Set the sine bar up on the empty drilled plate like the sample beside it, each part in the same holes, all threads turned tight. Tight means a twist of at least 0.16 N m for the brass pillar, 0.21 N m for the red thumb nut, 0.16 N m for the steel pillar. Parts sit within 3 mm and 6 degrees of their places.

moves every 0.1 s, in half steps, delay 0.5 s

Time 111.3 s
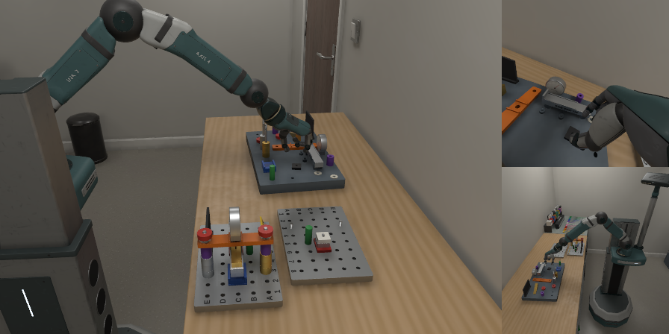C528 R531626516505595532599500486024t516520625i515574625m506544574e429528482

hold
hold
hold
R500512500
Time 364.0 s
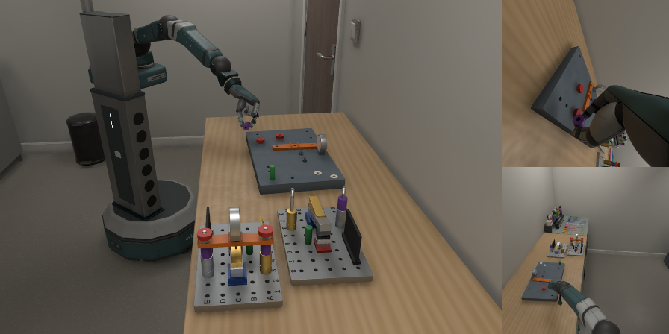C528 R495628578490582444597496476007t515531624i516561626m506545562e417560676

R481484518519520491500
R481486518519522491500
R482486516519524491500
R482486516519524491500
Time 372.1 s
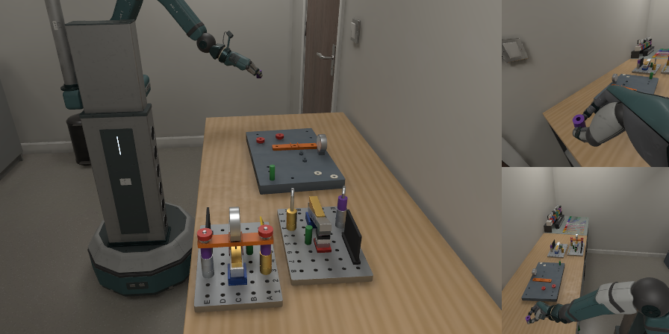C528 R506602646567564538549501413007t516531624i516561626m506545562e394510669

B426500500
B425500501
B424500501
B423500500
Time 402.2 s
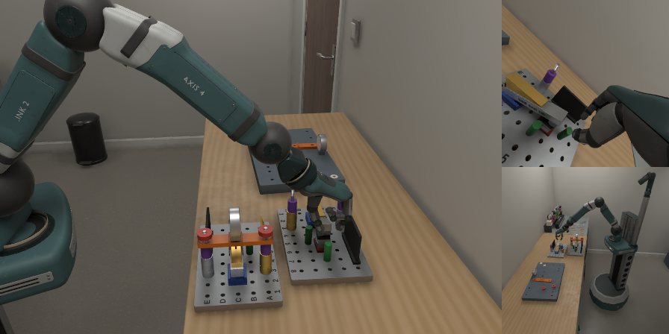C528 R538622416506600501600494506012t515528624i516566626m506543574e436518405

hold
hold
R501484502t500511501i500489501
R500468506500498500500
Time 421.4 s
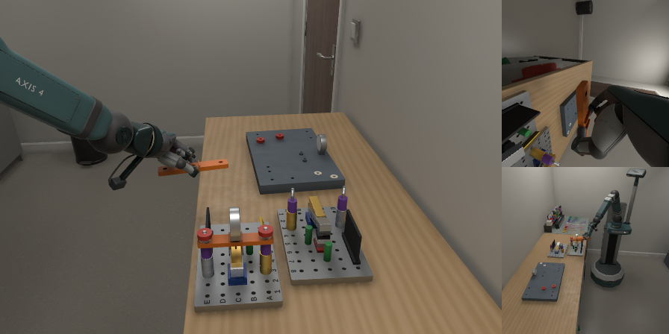C528 R469600437575564515480500598013t517527607i518566608m506545563e399511345

B498500497
B501500490
B501500479
B500500468
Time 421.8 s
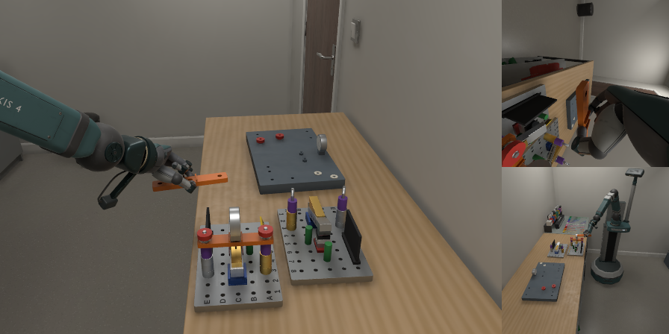C528 R470600423575564516479500598013t517527607i518566608m506545563e399511329

R503498497 B499500458
B500500450
B500500442
R500500500 B500500435
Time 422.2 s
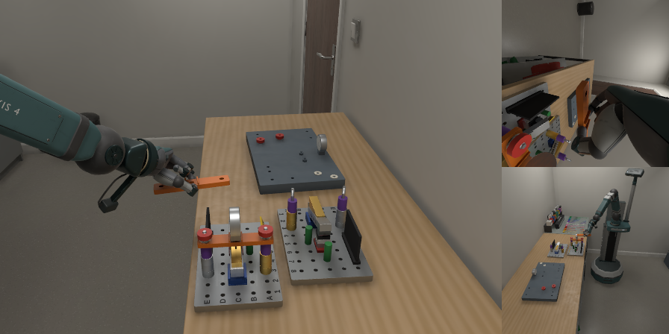C528 R472600421575564514481501598013t517527607i518566608m506545563e400511327

B500500429
B500500425
R500500500 B500500421
B500500419
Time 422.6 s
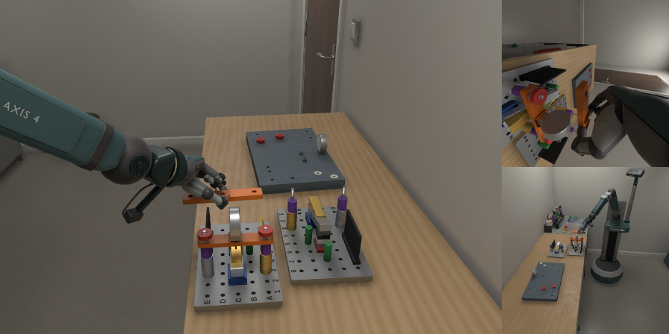C528 R490600407577564505494501600013t517527607i518566608m506545563e405511324

B500500417
B500500418
B500500420
B500500423
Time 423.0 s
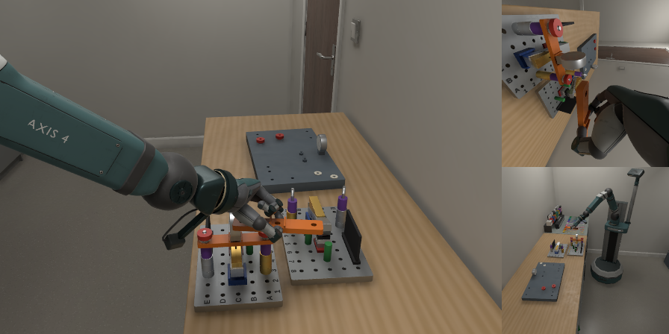C528 R514600381576564488515501599013t517527607i518566608m506545563e414511318

B500500426
B500500432
B500500439
B500500446
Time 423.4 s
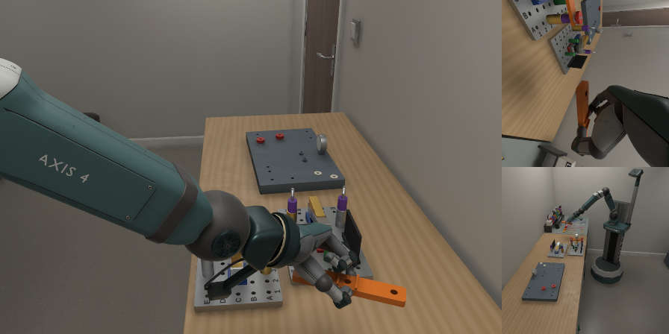C528 R535600345571564470538501592013t517527607i518566608m506545563e422511308

B500500454
B500500464
R498498502 B501500474
B501500484
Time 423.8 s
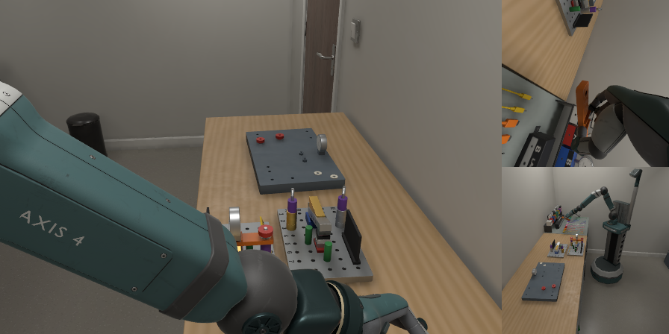C528 R545600311563564456557501582013t517527607i518566608m506545563e427511298

R500500502
Rt500507497i502489494
hold
hold
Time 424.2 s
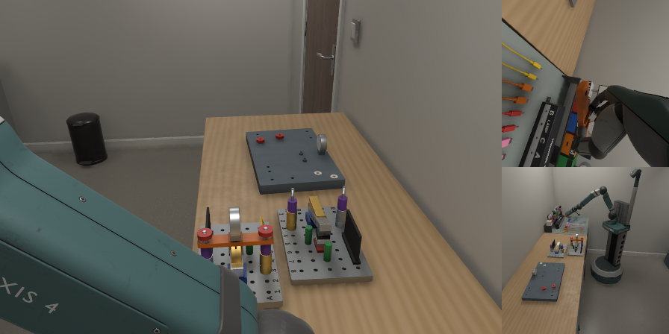C528 R548600290557564449567501574013t517527607i518566608m506545563e430511291

R499500514500498500500
R497500532500494500500
R495502555500490500500
R495502573500486500500
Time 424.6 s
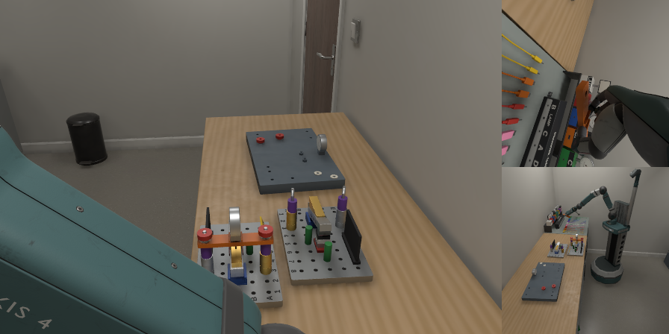C528 R548600287556564448568500573013t517527607i518565608m506545563e430511290

R494502589500484500500
R494502603500482500500
R492504609500480500500
R492504609500480500500
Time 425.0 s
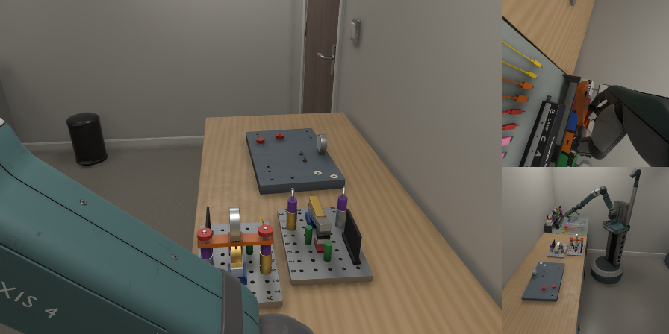C528 R548600291557564449566501575013t517527607i518565608m506545563e430511290

R491504611502480500500
R491504611502482502500
R493502611500482500500
R493502611500480500500
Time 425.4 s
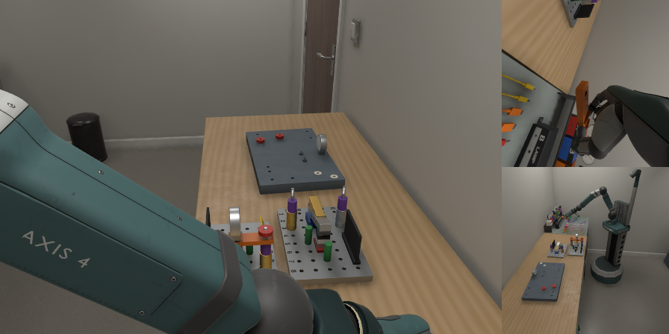C528 R547601311563564457556501583013t517527607i518565608m506545563e430511295

R491504611500482500500
R491504611502482500500
R491504611502482500500
R491502611500482500500
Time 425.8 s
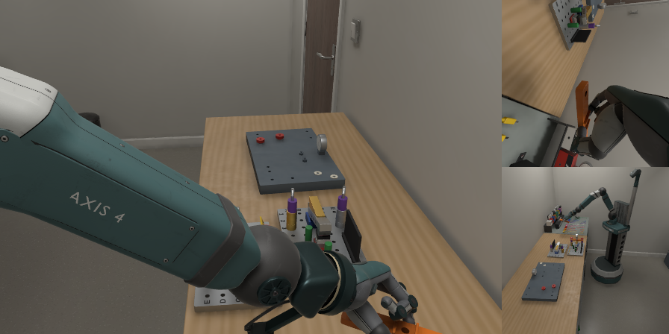C528 R546601333568565466544501590013t517527607i518565608m506545563e431513301

R491502611500482500500
R491504611500484500500
R491504611502484500500
R491502611502486500500
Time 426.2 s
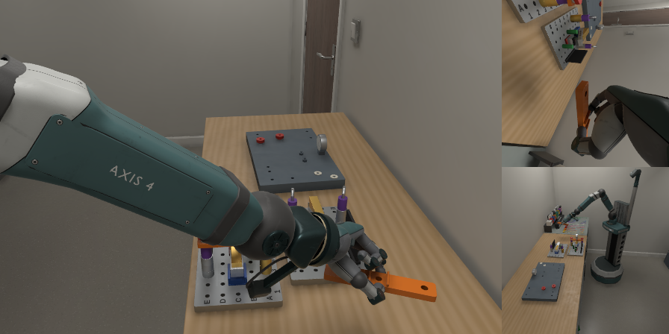C528 R545602357572564475532500595013t517527607i518565608m506545563e434516309

R491502611502486500500
R491502611500486500500
R491504611500486500500
R490502609500486500500
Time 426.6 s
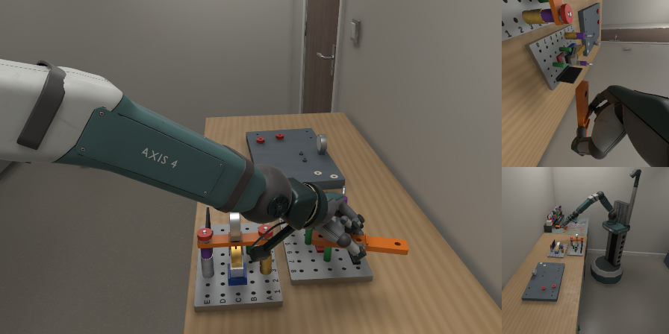C528 R544603380575564484520501598013t517527607i518565608m506545563e437521317

R491502611500486500500
R493504611502488500500
R492508609502488500500
R492510607502488500500
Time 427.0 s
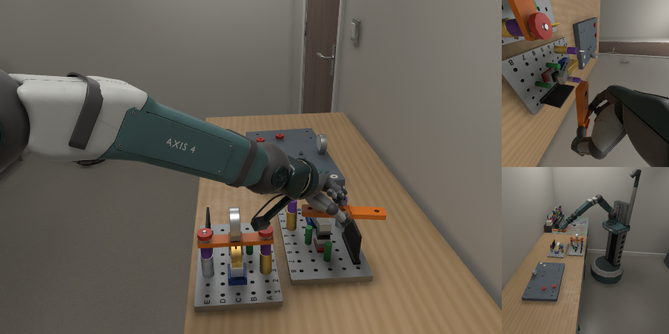C528 R542604403576565492510501599013t517527607i518565608m506545563e440528327

R491516595502490498500
R494524579500492498500
R495532549500494500500
R498534520
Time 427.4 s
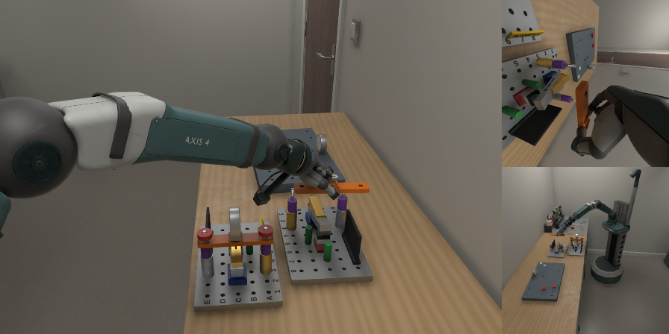C528 R541605426576565499501501600013t517527607i518565608m506545563e443540338

R499524506
R498512502
hold
R500500500
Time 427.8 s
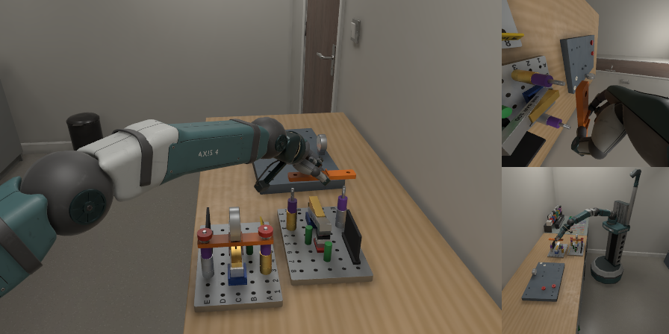C528 R540609445576565504494501600013t517527607i518565608m506545563e445559348

hold
hold
hold
hold
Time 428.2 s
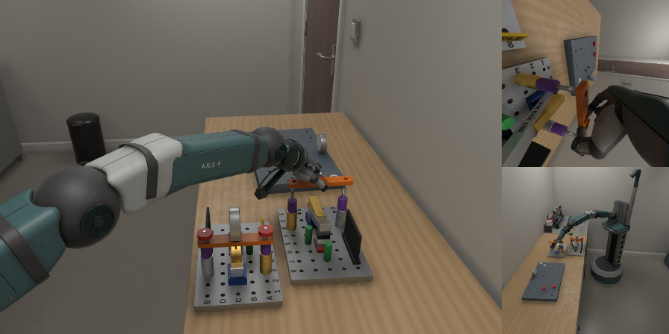C528 R540614446576565504494501600013t517527607i518565608m506545563e446566350

R498500498
R498502500502502502500
R500502500
hold
R500502498500502502500
hold
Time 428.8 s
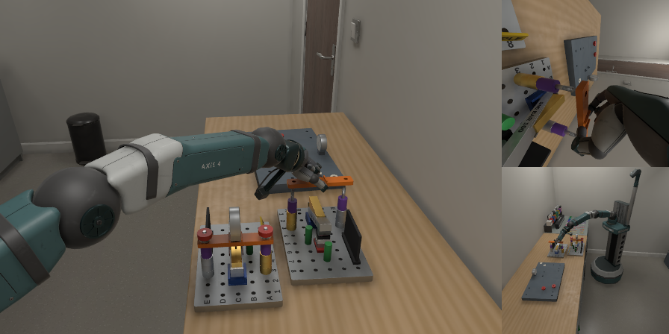C528 R540614446576565504494501600013t517527607i518565608m506545563e446566350

R500500500502502502500
R500500500502502502500
R498502498
R498502498500502502500
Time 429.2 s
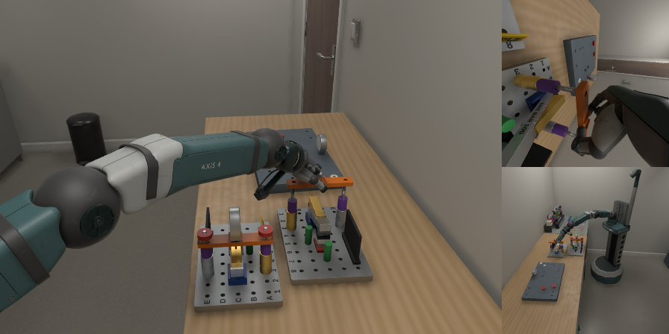C528 R540615446575566504495500600013t517527607i518565608m506545563e446566350

hold
R500504500500502502500
R500508500
R500510500
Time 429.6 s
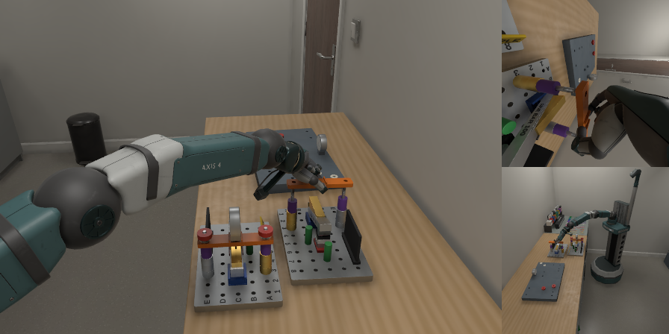C528 R540615446574567504496498600013t517527607i518565608m506545563e446566350

R500508500
R500510500
R500512500
R500512500
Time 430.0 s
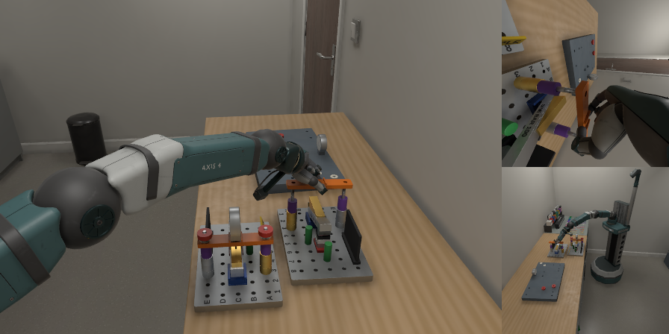C528 R540616446573568504497498600013t517527607i518565608m506545563e446566350

R500512500
R500512500
R500512500
R500510500
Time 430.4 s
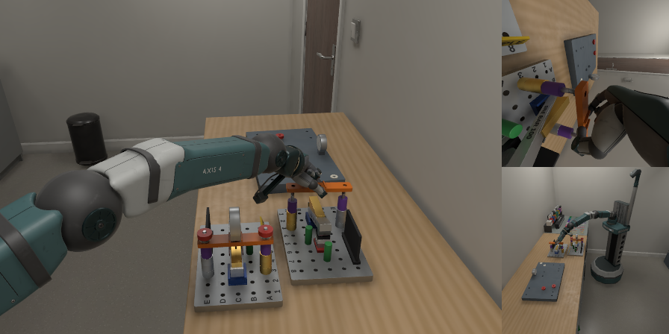C528 R540618446573568504497498600013t517527607i518565608m506545563e446567350

R500510500
R500512500
R500512500
R500510500
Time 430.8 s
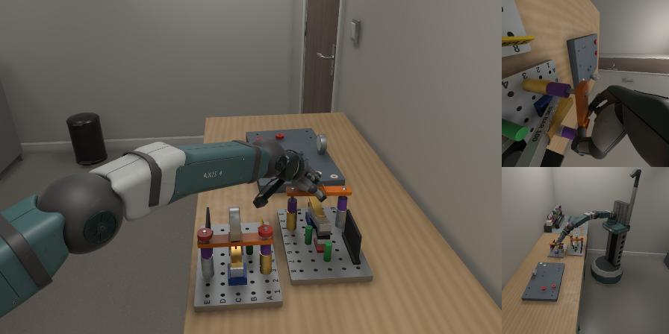C528 R539620446573568504497498600013t517527607i518565608m506545563e446568350

hold
hold
R500502500t501506498i501492497
Rt500502499i500497499
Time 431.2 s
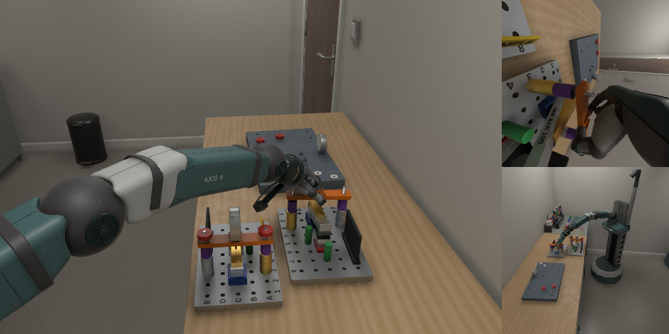C528 R539623446573568504497498600013t517527607i518565608m506545563e446569351

Rt500499500i500501500
Rt500496500i500503500
Rt499494501i500505500
Rt499494501i499506499m500499505
Rt500498499i499504499m500498507
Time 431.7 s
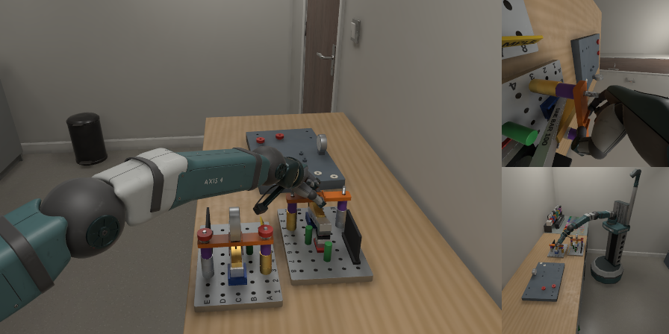C528 R539624446573568504497498600013t517527607i518565608m506545563e446570351

Rm500498507
R500498500t500501499m500500506
R500488500m500501504
R500476498m500501503
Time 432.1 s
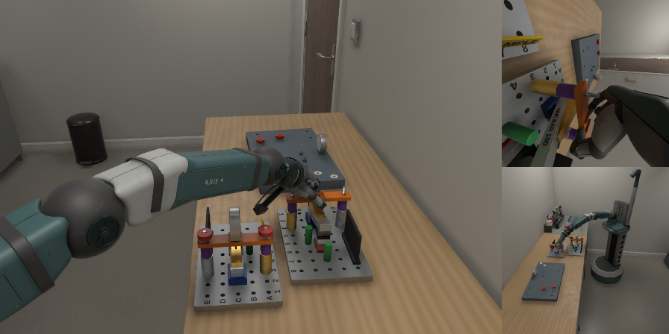C528 R540624446573568504497498600020t517522607i518570608m506545563e447570351

R503468488500504504500
R510468475501508508500
R516474460501510510500
R521482448499514514500
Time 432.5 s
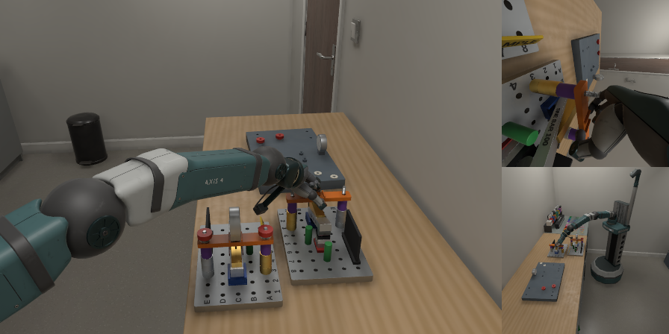C528 R540624446573568503497498600021t517521606i517572607m506543572e447570351

R523488442500516516500
R523492442502518518500
R522496440502518518500
R523498442502518518500
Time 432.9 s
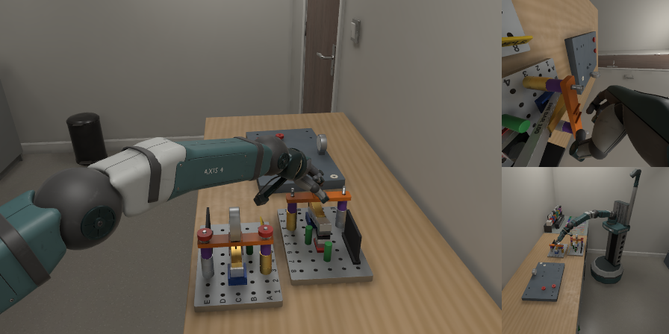C528 R541618443571570501501497600022t517521606i517572607m506544574e447566349

R523498442502520518500
R523498444504520518500
R523498444504520516500
R523500444504522516500
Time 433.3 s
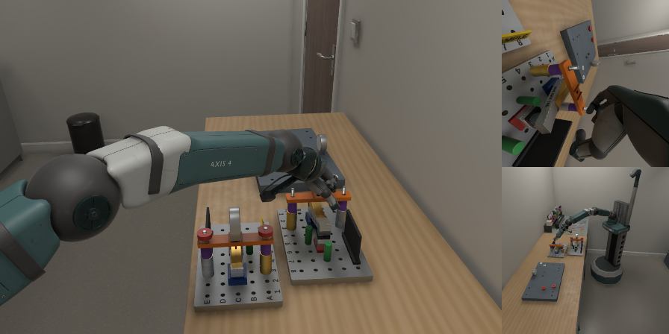C528 R545616430562578494513497599022t517521606i517572607m506544574e448559345

R523500444506522516500
R523498446506524516500
R523498444506524516500
R521498444508524515500
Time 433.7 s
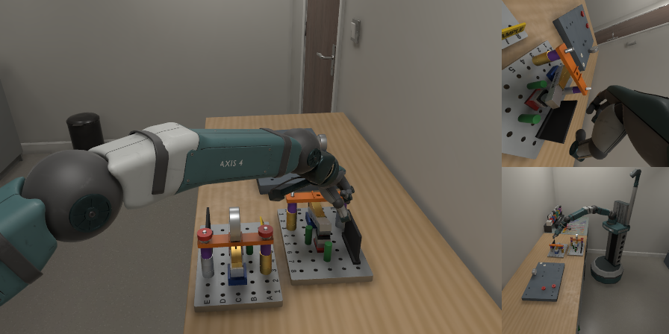C528 R549616418550586487527498596022t517521606i517572607m506544574e451556340

R521498444508526515500
R521498444509526515500
R523500444509526513500
R523500444509528513500
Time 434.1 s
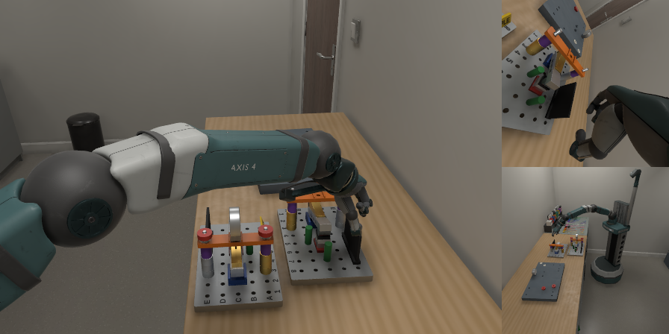C528 R553616406537591484543499590022t517521606i517572607m506544574e453554336

R523500442509528513500
R523500442511528513500
R523500442511530511500
R522498440513530511500
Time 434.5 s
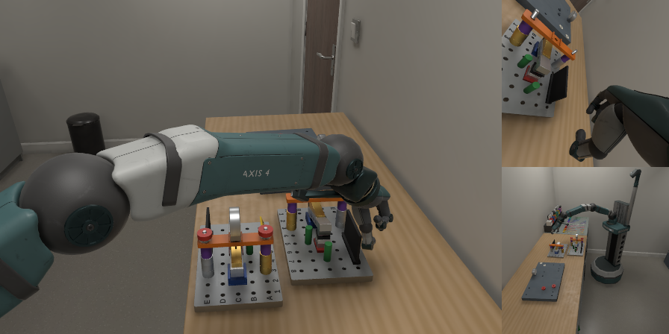C528 R557616395524596484560499580022t517521606i517572607m506544574e456552331

R522498440513530509500
R520500440513530509500
R519502446511528509500
R518500452509522505500
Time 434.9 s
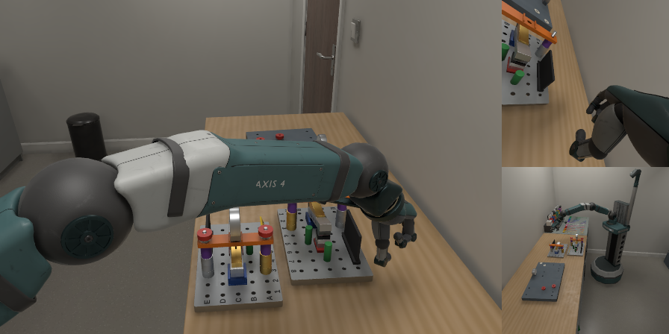C528 R561616383512599487575499566022t517521606i517572607m506544574e458551326

R513498465506516503500
R508498475506512501500
hold
hold
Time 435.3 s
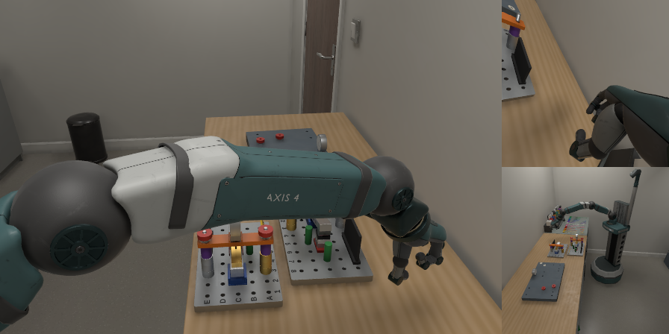C528 R565616371503600495588500548022t517521606i517572607m506544574e460549321

hold
hold
R500500498
R500502498
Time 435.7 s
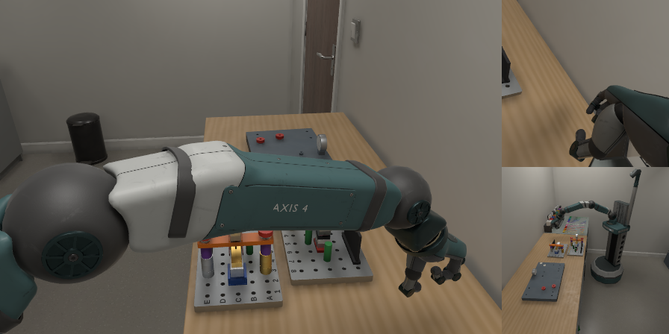C528 R567616365500600500593500537022t517521606i517572607m506544574e461548318

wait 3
B500500502
B500500509
B500500519
R498498502 B500500531
R498498504 B500500541
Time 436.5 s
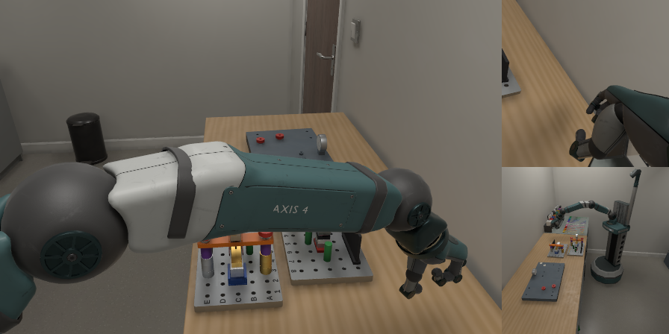C528 R567617364500600500593500538022t517521606i517572607m506544574e461548317

R498500502 B500500550
B500500558
R500500500 B500500565
R498500502 B500500572
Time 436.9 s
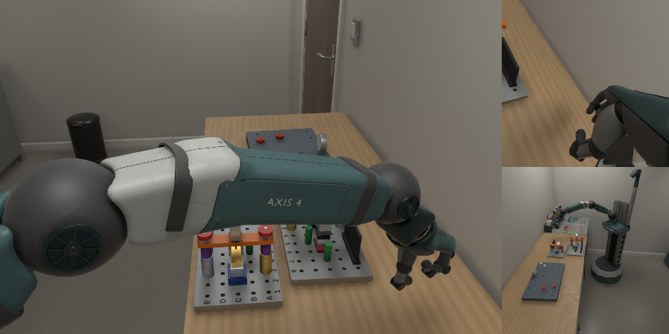C528 R564617371500600500591500541022t517521606i517572607m506544574e460548319

R498500502 B500500576
B500500580
B500500582
B500500583
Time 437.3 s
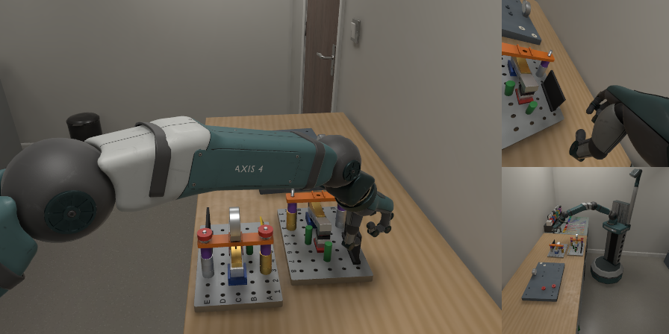C528 R547617399500600500584500554022t517521606i517572607m506544574e453548330

B500500582
B500500579
B500500576
B500500572
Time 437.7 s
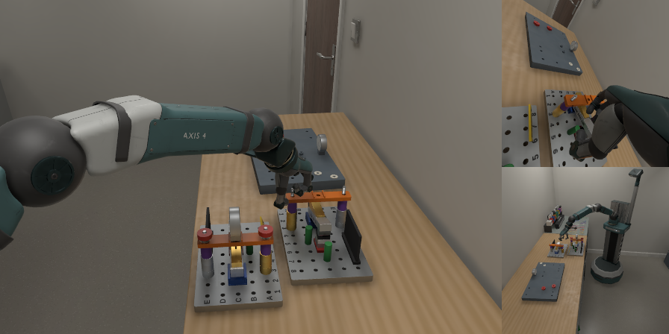C528 R516617434500600500569500572022t517521606i517572607m506544574e440548346

B500500566
B500500558
B500500549
B500500541
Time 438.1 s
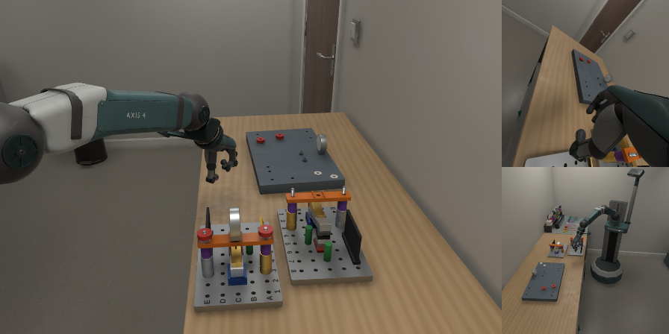C528 R475617462500600500550500586022t517521606i517572607m506544574e423548358

R501500499 B500500531
R503500500 B500500521
B500500510
R503500500
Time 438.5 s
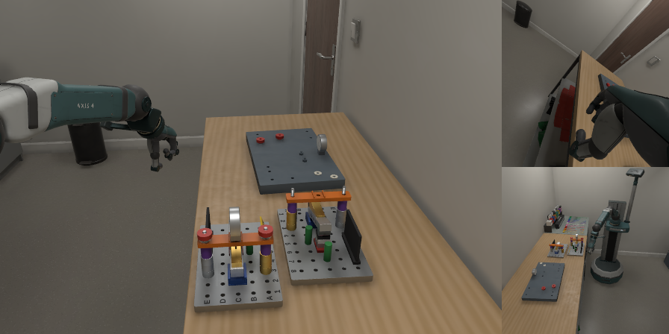C528 R439617477500600500533500594022t517521606i517572607m506544574e406548365

hold
hold
hold
R504488496
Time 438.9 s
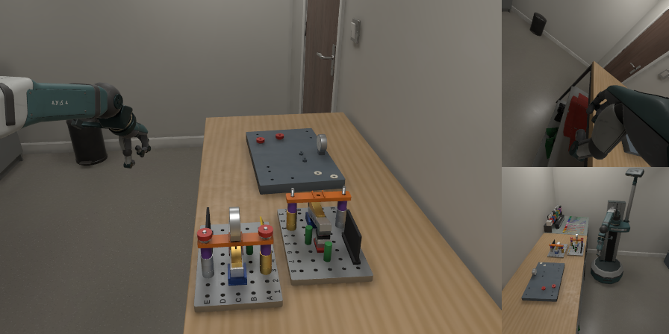C528 R423616481500600500525500597022t517521606i517572607m506544574e398548368

R510474488500502500500t500503499i500497499m500500499
R525466471500506500500t500502500i500498500m500500501
R540468455500508500500t500503500i500497500m500500499
R557474440500510500500t500500501i500501501m500500501
R567480428500512500500t500502499i500497499m500500499
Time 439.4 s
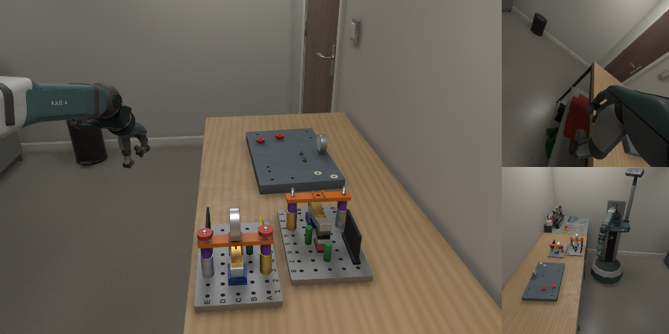C528 R423616481500600500525500597022t517521606i517572607m506544574e398548368

R573486423500514500500t500499500i500500501m500500501
R576490420499516501500t500499500
R574494421499516501500t500499501i500501501
R574494421500516500500
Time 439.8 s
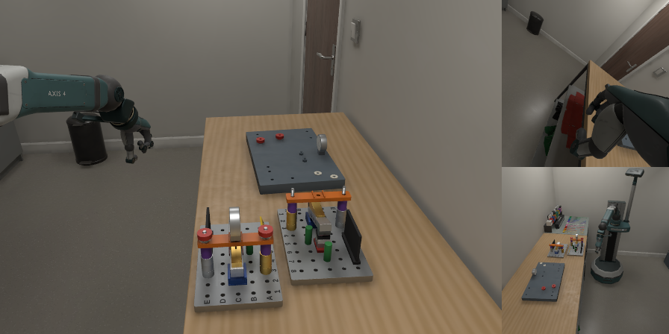C528 R428611476500600501529499596018t517524606i517570607m506543574e399541363

R576494420500516500500
R577494419499516501500
R577494419499518501500
R576494420500518500500
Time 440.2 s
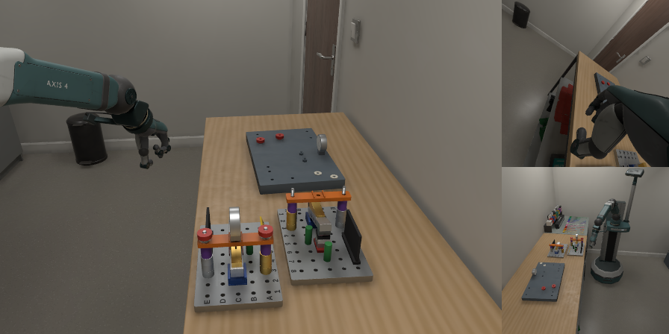C528 R443607460500600501539499592018t517524606i517570608m506543574e403530353

R576494420499518499500
R576494420499518499500
R579494420500518500500
R577494419499518501500
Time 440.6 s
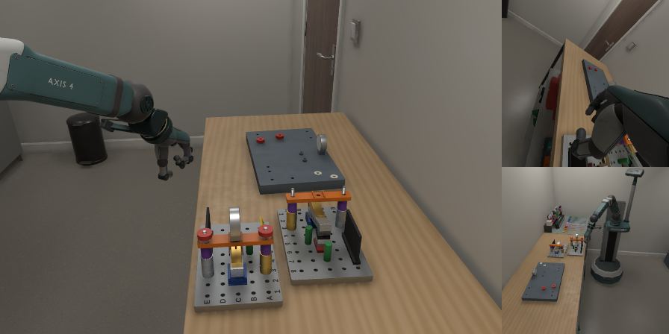C528 R458606443500600501550499587018t517524607i517570608m506544575e406523344

R577494419499518501500
R576494417500518500500
R576494417500520500500
R577494419500520500500
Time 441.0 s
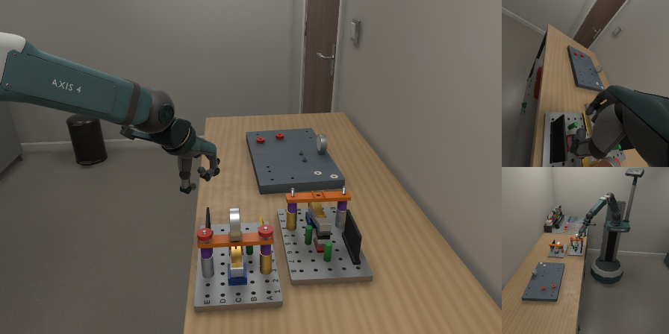C528 R473605427500600501561499579018t517524607i517570608m506544575e410519336

R577494419500518500500
R575494419499518499500
R575494419500518500500
R576496417500518500500
